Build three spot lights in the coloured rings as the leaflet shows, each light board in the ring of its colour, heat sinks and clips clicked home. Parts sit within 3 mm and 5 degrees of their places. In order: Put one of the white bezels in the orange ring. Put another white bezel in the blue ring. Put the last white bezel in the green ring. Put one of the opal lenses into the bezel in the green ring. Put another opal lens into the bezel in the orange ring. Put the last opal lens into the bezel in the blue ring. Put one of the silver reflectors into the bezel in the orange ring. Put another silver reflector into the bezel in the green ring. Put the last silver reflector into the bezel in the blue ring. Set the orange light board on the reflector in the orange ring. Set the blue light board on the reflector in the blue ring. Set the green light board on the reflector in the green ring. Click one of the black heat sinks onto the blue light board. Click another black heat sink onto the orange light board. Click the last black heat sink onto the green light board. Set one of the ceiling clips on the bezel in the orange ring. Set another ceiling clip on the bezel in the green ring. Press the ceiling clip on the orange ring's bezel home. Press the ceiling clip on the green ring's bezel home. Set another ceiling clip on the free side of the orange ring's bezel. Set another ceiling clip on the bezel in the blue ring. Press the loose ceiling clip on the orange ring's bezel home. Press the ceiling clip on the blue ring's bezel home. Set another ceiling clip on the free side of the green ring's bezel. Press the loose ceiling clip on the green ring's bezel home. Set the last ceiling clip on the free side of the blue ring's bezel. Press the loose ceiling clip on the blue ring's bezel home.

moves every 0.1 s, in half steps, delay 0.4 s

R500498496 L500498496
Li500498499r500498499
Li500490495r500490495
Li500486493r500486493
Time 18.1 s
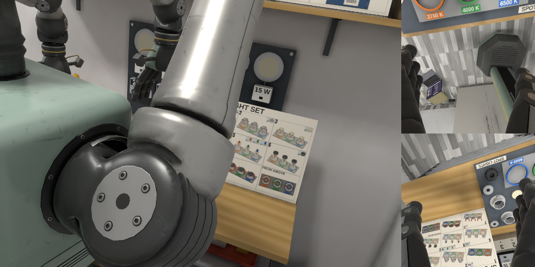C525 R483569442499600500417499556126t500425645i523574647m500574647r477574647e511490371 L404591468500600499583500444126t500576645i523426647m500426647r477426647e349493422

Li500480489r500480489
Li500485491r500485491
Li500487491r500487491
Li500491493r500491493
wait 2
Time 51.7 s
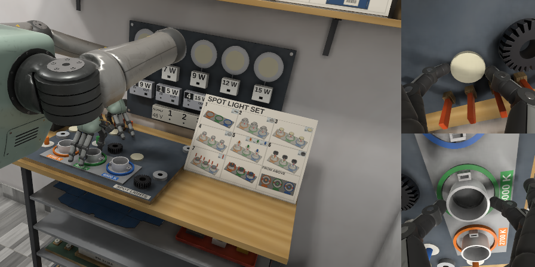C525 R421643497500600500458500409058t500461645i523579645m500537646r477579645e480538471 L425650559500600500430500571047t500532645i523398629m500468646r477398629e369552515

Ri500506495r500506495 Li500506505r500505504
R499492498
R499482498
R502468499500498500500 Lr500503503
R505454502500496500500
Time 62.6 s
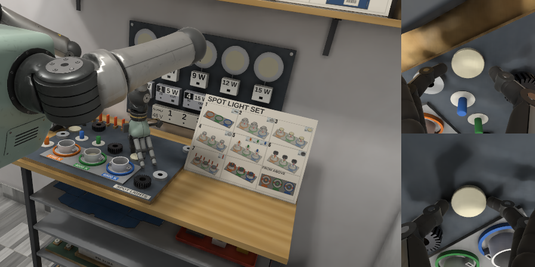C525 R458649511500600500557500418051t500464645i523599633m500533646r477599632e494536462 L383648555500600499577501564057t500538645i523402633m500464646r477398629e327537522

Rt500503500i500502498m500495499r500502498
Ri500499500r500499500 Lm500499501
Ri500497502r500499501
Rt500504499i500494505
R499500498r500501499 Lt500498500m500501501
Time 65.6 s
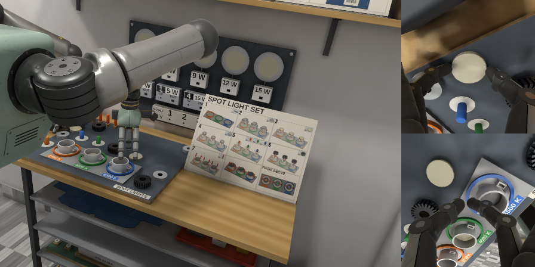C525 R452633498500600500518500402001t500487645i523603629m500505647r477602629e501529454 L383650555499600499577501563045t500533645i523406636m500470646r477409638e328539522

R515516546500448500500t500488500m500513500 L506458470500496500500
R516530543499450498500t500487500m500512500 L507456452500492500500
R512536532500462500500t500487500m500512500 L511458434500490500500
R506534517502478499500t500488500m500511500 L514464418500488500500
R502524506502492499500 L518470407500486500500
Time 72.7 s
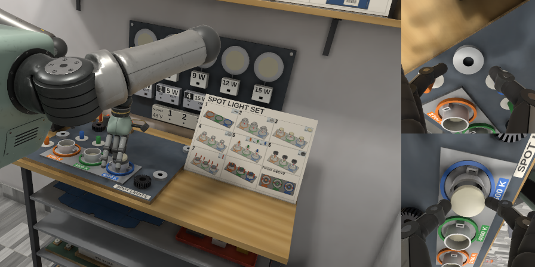C525 R447636486500600499490499400046t500467645i523591638m500531647r477591638e503532454 L377642538500600500583500556057t500539645i523404635m500464646r477399631e314535520

R499504498
R499502498
hold
hold
Rt500503500m500496500 L501508497
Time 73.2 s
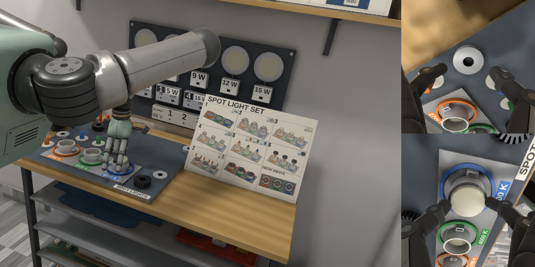C525 R448639486500600499490499400046t500467645i523591638m500531647r477591638e503534454 L377642538500600500583500556057t500539645i523404635m500464646r477399631e314535520

Rt500501500m500499500 L501520497
Rt500499500m500501500 L501524497
L499522498
Rt500499500m500501500 L499516498e505504502
R499496498t500498500 L499510498
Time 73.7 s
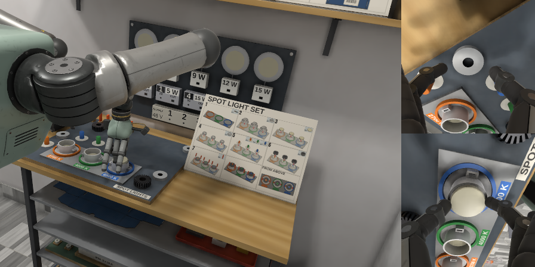C525 R447639486500600499490499400046t500467645i523591638m500531647r477591638e503534454 L377644538500600500583500556057t500539645i523404635m500464646r477399631e315535520

R501488497t500496500m500503500
R502480499500502500500t500495500i500504497m500505500r500504497
R510476509503514501500i500508495r500508495
R519476521504530500500i500509493r500509493
R529478532505544502500i500507494r500507494
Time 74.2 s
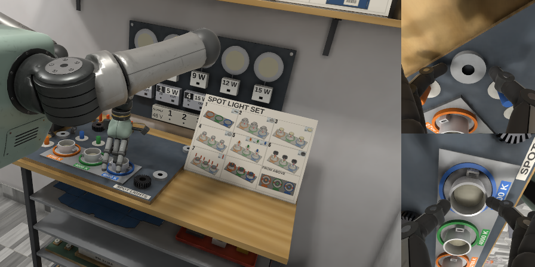C525 R447639486500600499490499400049t500466645i523591638m500532647r477591638e503534454 L377649538500600500583500556057t500539645i523404635m500464646r477399631e316537521

R536484540507554502500i500504496r500504496e510498488
R543490546507562502500i500503498r500503498e509500490
R545492549507566502500
R545494549509568501500r500501499
R545496551509568501500
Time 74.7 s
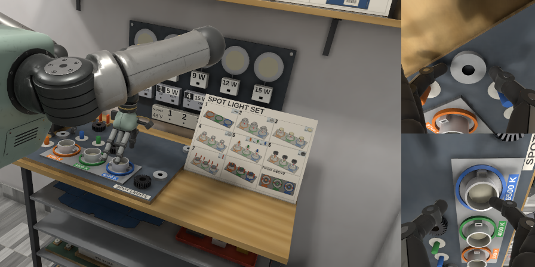C525 R452633492499600502465502406057t500462645i523600631m500537647r477600631e506532451 L377649538500600500583500556057t500539645i523404635m500464646r477399631e316538521

R545498551509568501500
R545498549509568501500r500502498
R543500552509568501500r500502498e494510511
R543502552509568501500i500500499e490512514
R545502551509568501500e487514518
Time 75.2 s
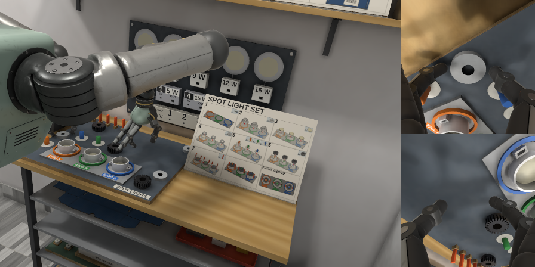C525 R465632507502600509416506446057t500462645i523602630m500537647r477600632e508534449 L377649538500600500583500556057t500539645i523404635m500464646r477399631e316537521

R543504550509566501500i500501499r500502498e484514521
R543506550509568501500r500505496
R543508552509568501500i500503498
R543510552509568501500i500503497e468514534
R543514552509568501500i500502498e459510539
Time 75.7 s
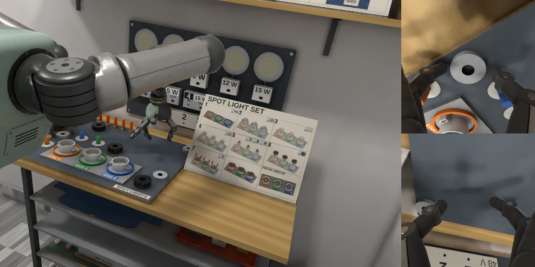C525 R478632522508599513401506509057t500462645i523599632m500537647r477598634e506537452 L377649538500600500583500556057t500539645i523404635m500464646r477399631e316538521

R539516545509560501500r500502498e459518539
R533520537507550502500
R522524524504534500500
R511524511504516499500r500503498
R503516503502506499500
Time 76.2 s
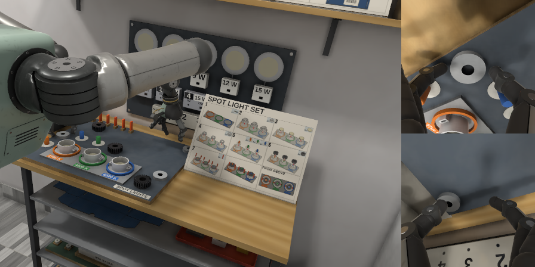C525 R490636536515598513427502568057t500462645i523602629m500537647r477601630e499541460 L377649538500600500583500556057t500539645i523404635m500464646r477399631e316537521

Rr500502498
R499498496
hold
R503496497 Lt500498500i500493494m500502500
R514492492 L501500497t500495500m500505500
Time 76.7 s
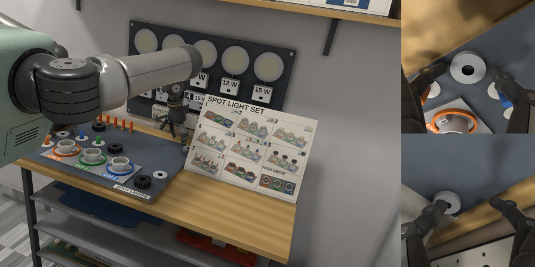C525 R495642541517598511444500583057t500462645i523603629m500537647r477602630e493547465 L377649538500600500583500556057t500539645i523404635m500464646r477399631e316537521

R528490485
R543502479 L499500498t500495500m500505500
R551518476 Lt500495500m500505500
R540530481 Lt500495500
R520530490 Lt500498500r500499499
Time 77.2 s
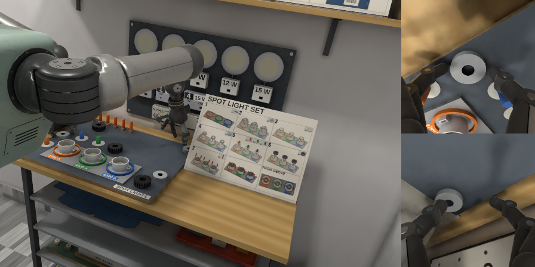C525 R497641541517598512443500582057t500462645i523603629m500537647r477603629e494546464 L377649538500600500583500556052t500536645i523401632m500466646r477399631e316537521

R507522495 Lt500495499i500501500m500509498r500501501
R499510498 L499498496t500492498i500504503m500514497r500505504
R499504496 L499488496i500506505r500507506
R499502496 L500476496500498500500t500491498i500505504m500514497r500507506
L506462487500496500500i500504503r500506505
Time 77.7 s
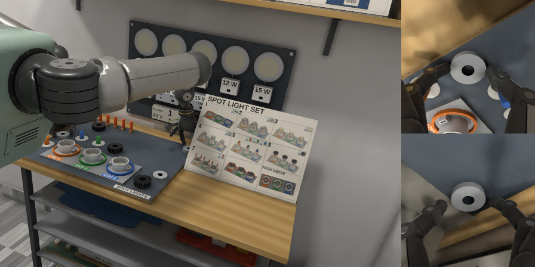C525 R507647537517598512444500583057t500462645i523603629m500537647r477603629e500549460 L377649538500600500583500556047t500533645i523400631m500469647r477399631e316538521

L512452474500494500500r500505504
L521448454500490500500i500503502
L533448434500484500500
L541458416500480500500
L546470408500478500500e544484503
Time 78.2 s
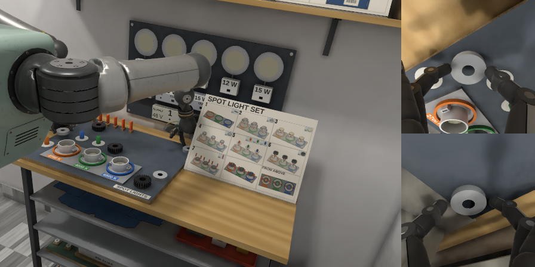C525 R506648537517598512443500583057t500462645i523603629m500537647r477603629e500550460 L378643536500600500582500558045t500532645i523408638m500470646r477408638e315535520

L544488413498480501500i500501501r500500499e549490505
R499500498 L537504424498482501500
L524518450500488500500
L510524477
L503518490499498498500
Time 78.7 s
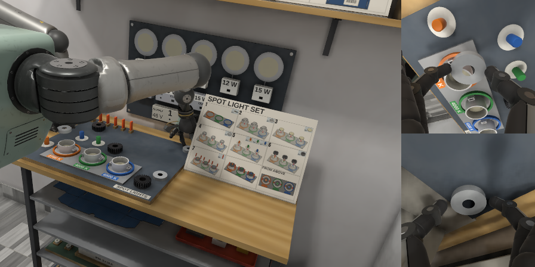C525 R506648537517598512443500582057t500462645i523603629m500537647r477603629e499550460 L388632516500600501571499571045t500532645i523411640m500470646r477412640e320529519

hold
hold
hold
Rt500502500m500498500 L498502501
R499500498t500505500m500495500 L496508501
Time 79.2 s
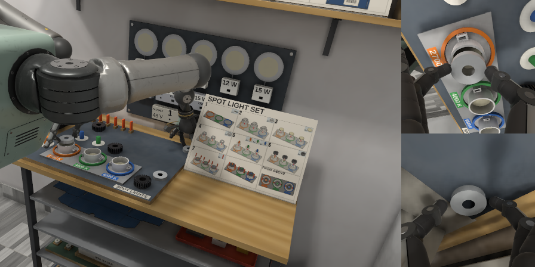C525 R506649537517598512443500582057t500462645i523603629m500537647r477603629e499551460 L393637506500600500565500576045t500532645i523413641m500470646r477416643e329532521

L496510500
Rt500505500m500495500 L497508499
Rt500505500m500495500 L499506498
Rt500505500m500495500 L501506497
Rt500505500m500495500 L499504498
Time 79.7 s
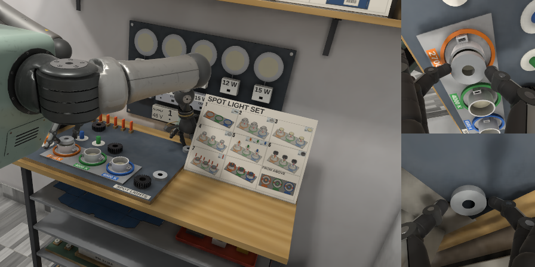C525 R506649537517598512443500582053t500464645i523603629m500535647r477603629e499551460 L393638507500600500565500576045t500532645i523413641m500470646r477416643e328532521

R499498496t500501500m500496499r500499501
R499488496t500504499i500497503m500490498r500496503
R494476500t500507498i500494505m500485496r500494505
R473472508t500508498r500494505
R451474512t500510498i500494505m500486497r500494505e474484521
